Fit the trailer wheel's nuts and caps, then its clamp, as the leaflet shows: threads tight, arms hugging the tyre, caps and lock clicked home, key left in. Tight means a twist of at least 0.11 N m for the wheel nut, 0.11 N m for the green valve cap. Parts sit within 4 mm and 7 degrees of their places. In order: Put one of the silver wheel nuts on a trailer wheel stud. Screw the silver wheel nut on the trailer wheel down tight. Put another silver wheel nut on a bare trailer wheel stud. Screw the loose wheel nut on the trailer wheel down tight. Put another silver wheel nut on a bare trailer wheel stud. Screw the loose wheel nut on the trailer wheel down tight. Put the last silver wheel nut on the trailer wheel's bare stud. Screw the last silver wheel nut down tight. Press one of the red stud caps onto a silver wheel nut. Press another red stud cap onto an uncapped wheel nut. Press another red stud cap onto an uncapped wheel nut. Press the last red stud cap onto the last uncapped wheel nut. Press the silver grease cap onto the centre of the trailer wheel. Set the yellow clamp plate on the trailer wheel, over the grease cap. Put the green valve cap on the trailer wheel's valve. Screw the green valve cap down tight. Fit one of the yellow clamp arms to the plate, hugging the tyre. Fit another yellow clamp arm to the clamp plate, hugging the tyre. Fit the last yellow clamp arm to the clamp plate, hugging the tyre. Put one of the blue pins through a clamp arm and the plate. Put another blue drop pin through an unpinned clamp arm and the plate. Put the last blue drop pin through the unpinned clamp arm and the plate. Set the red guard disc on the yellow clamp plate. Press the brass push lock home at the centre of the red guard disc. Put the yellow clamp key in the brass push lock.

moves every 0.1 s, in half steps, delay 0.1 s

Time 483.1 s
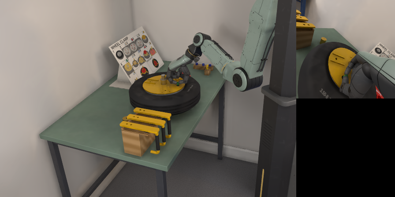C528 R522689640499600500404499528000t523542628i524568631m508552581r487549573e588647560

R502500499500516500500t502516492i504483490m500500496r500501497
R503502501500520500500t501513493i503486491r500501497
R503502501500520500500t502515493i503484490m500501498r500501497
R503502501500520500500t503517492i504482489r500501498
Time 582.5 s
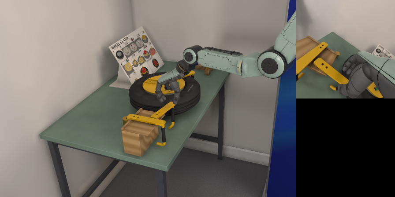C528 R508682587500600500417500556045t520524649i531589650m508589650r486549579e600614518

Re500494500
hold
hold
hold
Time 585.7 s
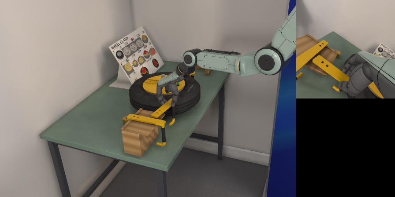C528 R507685589499600498417500555025t519533648i530577650m509577650r486551568e598611520

hold
hold
hold
R501508502496500502500
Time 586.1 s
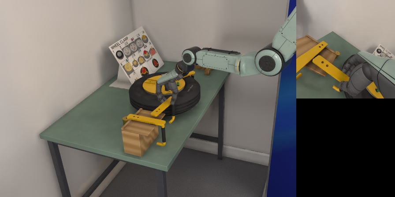C528 R507683589500600500417500555025t519533648i530577650m509577650r486551568e598612519

R503520501493500503500
R503522501492500506500
R501516502493500505500
R500510500494500502500
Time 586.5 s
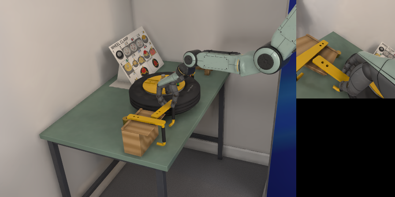C528 R507688589498600495417501555025t519533648i530577650m509577650r486551567e598611521

R502506499
R502502499
R500502500t504531490i498483495m499485494r500501500
Rt501511497i499494498m499495498
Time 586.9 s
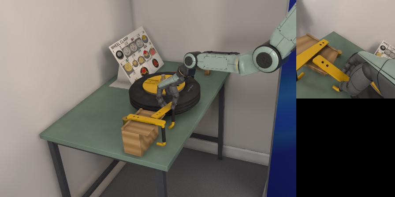C528 R507690589497600493416501555025t519533648i530577650m509577650r486551567e597610523

Rt500499500i500501500m500501500r500499500
Rr500499500
Ri500501500
Rt500500499m500501500
Rt500498500i500503500m500503500
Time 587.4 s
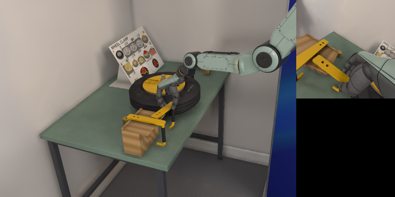C528 R507690589497600493416501555030t519530648i531580650m509579650r486550567e597610523

Rt500495500i500506500m500506500r500499503
Rt500497500r500499506
Rt500499500i500502499m500502499r500500508
Rt500501500r500499507
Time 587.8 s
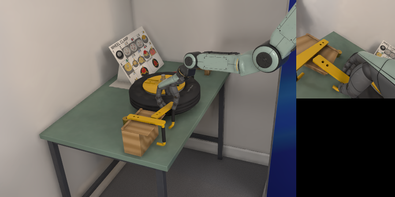C528 R507690589497600493416501555039t519527648i531585650m509585650r487549574e597610523

R500502500i500499500m499499500r500499505
R500504500t500501500r500499503
Rr500500502
hold
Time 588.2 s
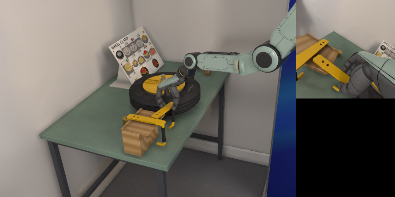C528 R507690589497600493416501555037t519528648i531584650m508584650r487548579e597610523

Rt500501500i500498500m500498500
Rt500504500i500495500m500495500
Ri500495500
Rt500504500i500494500m500495500
Rt500499500i500499500m501500500
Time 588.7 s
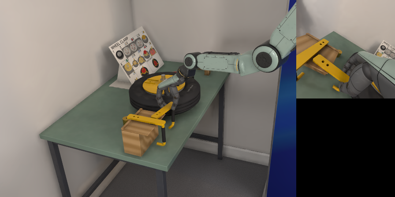C528 R507690589497600493416501555030t520530648i531580650m508580650r487549579e597610523

Rt501514497i499493498m500494498r500500499
Rt503529491i498486495m499487494r500500496
Rt504540485i497480493m499481492
Rt504538485m499482492r500500496
Rt504539485i498479493m499481492r500500497
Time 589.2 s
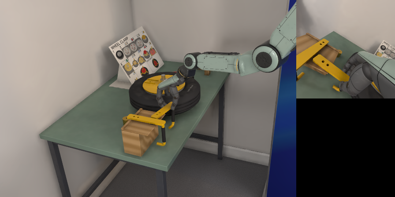C528 R507690589497600493416501555025t519533648i530578650m508578649r487549575e597610523

R500500500r500500497
Rr500501497
hold
Rr500501497
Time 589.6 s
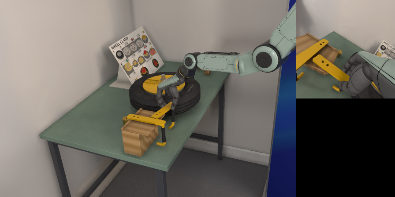C528 R507690589497600493417501555025t519533648i531578650m508578649r487549572e597610523

hold
Rt505539484r500501497
hold
hold
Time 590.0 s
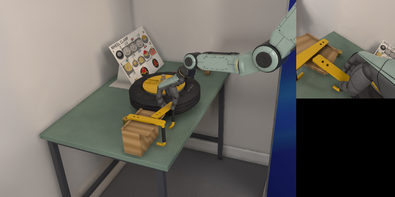C528 R507690589497600493417501555025t520533648i531578650m508578649r486551568e597610523

R500496500
R499490498502500499500
R499482498504500498500
R500474500506500499500
R500468500507500497500
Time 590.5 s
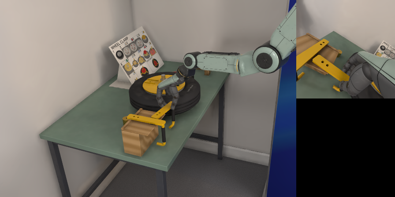C528 R507689589498600494417501555025t520534648i531578650m508578650r486551568e597611522

R499464498509500496500
R497472499
hold
hold
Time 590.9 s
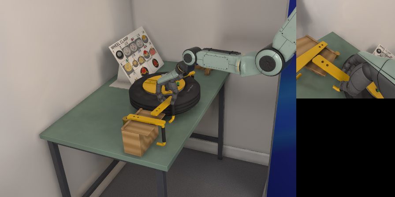C528 R507683589500600500417500555025t520534648i531578650m508578650r486551568e598612519

hold
R500482500
R500468496500498500500
R505460476500490500500
